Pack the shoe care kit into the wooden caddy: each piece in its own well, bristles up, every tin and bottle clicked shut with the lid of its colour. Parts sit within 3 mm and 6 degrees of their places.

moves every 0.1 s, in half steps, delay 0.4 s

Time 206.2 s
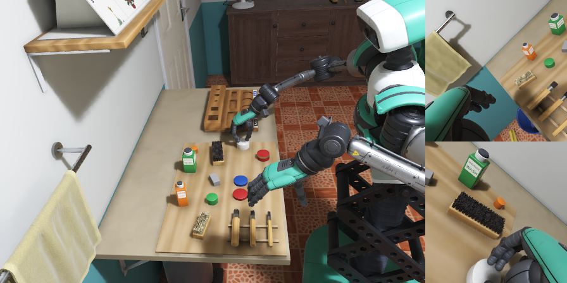C535 R511700536500600501400500509020t515529624i524563625m507563625r490540567l479539560e601654589 L523646397499600500596501472096t515512623i521394624m504394625r487393622l472396602e619623353

hold
R502538501i501502500
Ri500501500m500501500
Rt501505499i500498499m500498499r500500499
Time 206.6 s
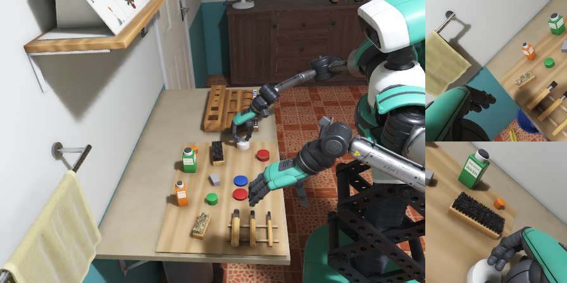C535 R511700536499600501400499509020t514529624i523564625m506564625r490540567l478539559e601654589 L524646397499600500596501472096t515512623i521394624m504394625r487393622l472396602e619623353

R501538502t502511498i499495499m500495499r500500497l501501498
R501542504t502517495i499492498m500492497
R501544504t503522494i499490498m500492497r500500497l501501497
R498548507t503520494i499493498r500500497
R494548508t503514497i500498500m500499500r500500497l500500498
Rt501501501i501504502m500502502r500500497l500500498
R500544508t501497502i501506502m500504502r500500497l500500498
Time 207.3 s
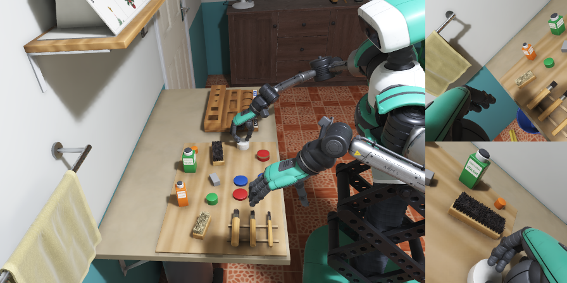C535 R512700535500600501400500509013t513530623i523559624m506559623r490540564l479540557e601654589 L524646396499600500596501472096t515512623i521394624m504394625r487393622l472396602e619623353

Rt501495503i501507503m500506503l500501498
Rt500493504i501508503r500501498l500501498
R500542506t500492504i501509503m501507503 L489502505
R499524504t500485505i501514504m501512504r500500501l501500501 L474504518498502501500
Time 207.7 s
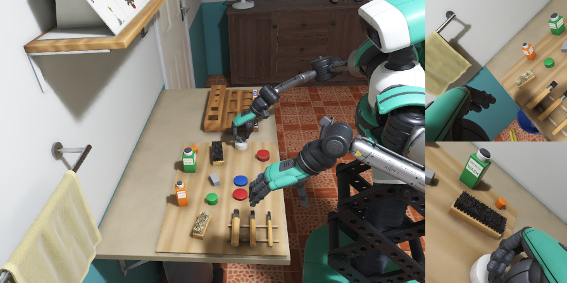C535 R511701535499600501400499508000t515542620i522553622m506555622r490540561l479540555e602655589 L524646396499600500596501472096t515512623i521394624m504394625r487393622l472396602e619623353

R497502505t500473505i502522504m501521504r500498503l500500503 L456506536497504503500
R496476501t500465505i502529504m500523504r500499506l500499504 L437508554493506506500
R499456498499496498500t499470502i501525502m500523501 L428508565492506509500
R499446496500482500500i500515499e497472511 L423508571490506509500
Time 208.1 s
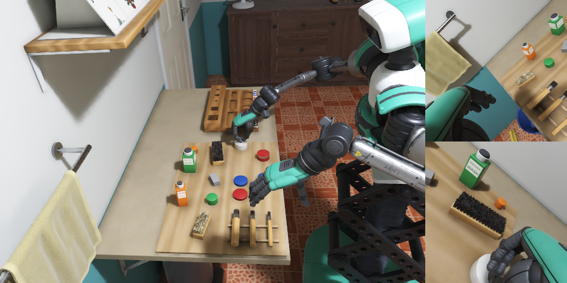C535 R512701536499600501400499509000t515543620i522554622m506557622r490541558l478541553e602655589 L524646397499600500596501473096t515512623i521394624m504394625r487393622l472396602e617623353

R499454498500470500500t500495499i500506499m500507499r500500502l500500502 L422508573491506511500
R498458501500464500500i500501500m500501500r500500502 L421512578491508511500
R496458501500462500500 L424516581491508511500
R496454501500462500500i500499500 L432520587491506511500
